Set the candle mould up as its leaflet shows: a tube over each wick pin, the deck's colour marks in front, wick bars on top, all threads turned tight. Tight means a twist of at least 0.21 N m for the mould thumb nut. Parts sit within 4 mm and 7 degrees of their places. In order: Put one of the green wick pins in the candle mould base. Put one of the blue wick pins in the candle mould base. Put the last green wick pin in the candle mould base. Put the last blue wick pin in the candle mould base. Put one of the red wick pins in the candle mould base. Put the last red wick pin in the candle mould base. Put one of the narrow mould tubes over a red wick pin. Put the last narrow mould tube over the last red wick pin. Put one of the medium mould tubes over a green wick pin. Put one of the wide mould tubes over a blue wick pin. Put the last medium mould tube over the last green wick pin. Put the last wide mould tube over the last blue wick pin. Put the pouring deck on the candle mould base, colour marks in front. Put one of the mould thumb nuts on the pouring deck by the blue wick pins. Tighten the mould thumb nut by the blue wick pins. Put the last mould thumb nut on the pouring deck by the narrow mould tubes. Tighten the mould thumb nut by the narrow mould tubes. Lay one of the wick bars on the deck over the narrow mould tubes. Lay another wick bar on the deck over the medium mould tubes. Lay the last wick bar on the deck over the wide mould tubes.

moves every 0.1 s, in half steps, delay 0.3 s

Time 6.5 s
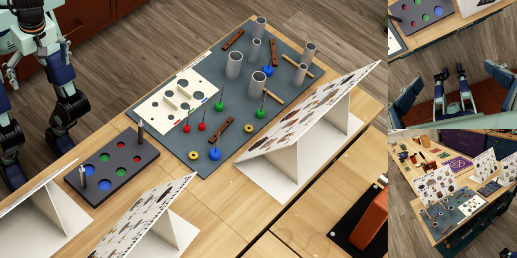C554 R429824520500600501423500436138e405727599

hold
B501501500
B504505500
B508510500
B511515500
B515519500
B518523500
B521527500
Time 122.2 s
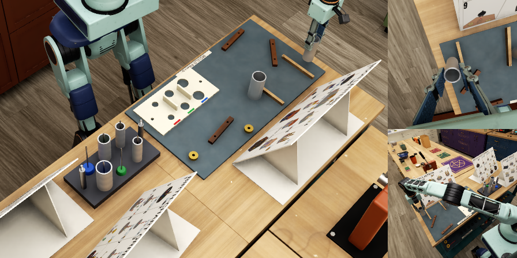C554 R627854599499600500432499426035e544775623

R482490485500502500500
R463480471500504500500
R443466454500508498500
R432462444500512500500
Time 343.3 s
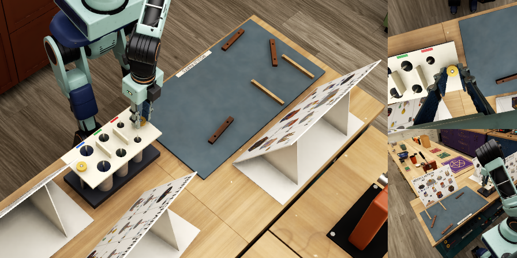C554 R497851510500600501574500568027e511745588

hold
hold
R498500500500524500500
R498500500500548500500
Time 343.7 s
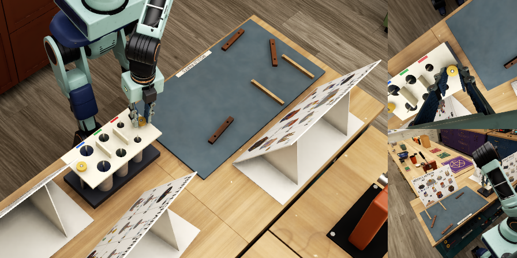C554 R497851510500600501587500549026e513746588

R500500500500558502500
R500500498500558502500
R500500498500536502500
R498500500500514500500
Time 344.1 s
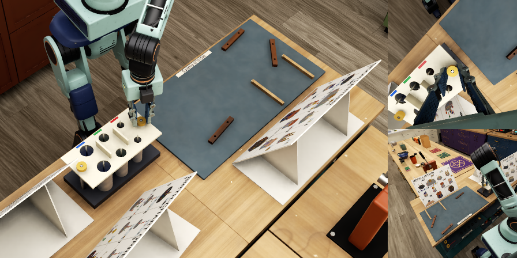C554 R497851510500600501597500523027e516748588

hold
hold
R498500500500526502500
R498500500500548502500
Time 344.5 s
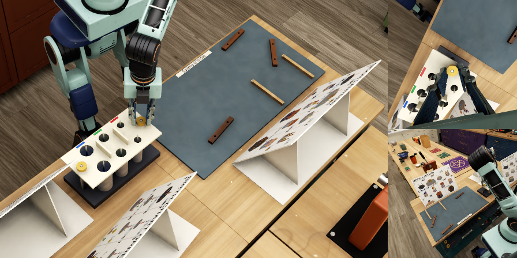C554 R497851510500600501600500507027e517750588

R498500500498536500500
hold
hold
R498500500502500502510
